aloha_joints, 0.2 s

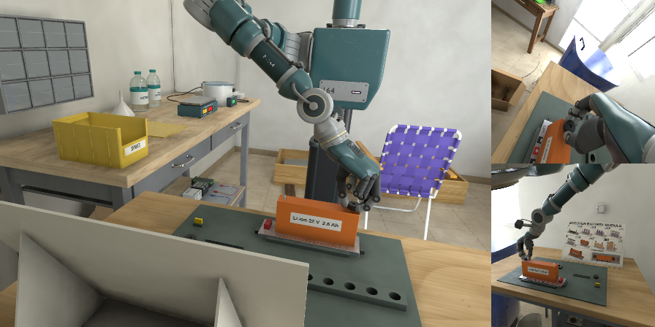R joints 112 21 -132 113 85 -16 15, 433 76 936, 1 -1 -100, 22 98 -1, 16, tips 15 29 124, 25 61 126, 6 60 125, -10 42 56, -22 41 51. Torso joints 722. Base. Camera 1101 28 1250, -90 -26 -35, -29 96 4
[1.948, 0.369, -2.307, 1.979, 1.492, -0.273, 0.262, 0.17, 0.015, 0.029, 0.124, 0.025, 0.061, 0.126, 0.006, 0.060, 0.125, -0.010, 0.042, 0.056, -0.022, 0.041, 0.051, 0.722, 0.000, 0.000, 0.000]

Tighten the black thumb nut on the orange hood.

[1.868, 0.430, -2.203, 2.036, 1.131, -0.438, 0.706, 0.02, 0.019, 0.045, 0.120, 0.023, 0.051, 0.123, 0.006, 0.054, 0.122, -0.010, 0.042, 0.057, -0.021, 0.040, 0.052, 0.722, 0.000, 0.000, 0.000]
